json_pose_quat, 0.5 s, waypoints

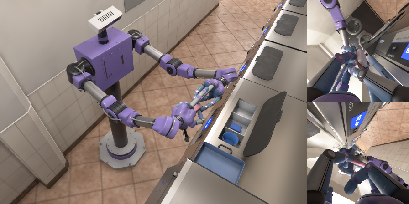R 754 -29 1326, -3 91 -41, -99 3 13, 52, tips 0 -31 176, -26 0 113, 1 40 185, -139 0 161. L 749 19 1330, -13 -98 -16, -3 17 -99, 0, tips 0 -26 162, 19 0 182, -1 -35 190, -38 -4 191. Camera 1054 -734 2217, -42 51 -75, 76 65 1
{"right": {"position": [0.754, -0.029, 1.326], "rotation": [0.350, -0.558, 0.626, 0.418], "gripper": 0.052, "thumb": [0.000, -0.031, 0.176], "index": [-0.026, 0.000, 0.113], "middle": [0.001, 0.040, 0.185], "ring": [-0.139, 0.000, 0.161]}, "left": {"position": [0.749, 0.019, 1.330], "rotation": [0.059, -0.029, -0.762, 0.644], "gripper": 0.000, "thumb": [0.000, -0.026, 0.162], "index": [0.019, 0.000, 0.182], "middle": [-0.001, -0.035, 0.190], "ring": [-0.038, -0.004, 0.191]}}

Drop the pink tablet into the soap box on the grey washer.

{"right": {"gripper": 0.063, "thumb": [0.000, -0.032, 0.179], "middle": [0.000, 0.051, 0.183], "ring": [-0.140, 0.000, 0.160]}, "left": {"thumb": [0.000, -0.029, 0.159], "index": [0.015, 0.000, 0.180], "middle": [-0.001, -0.032, 0.190], "ring": [-0.030, -0.004, 0.189]}}
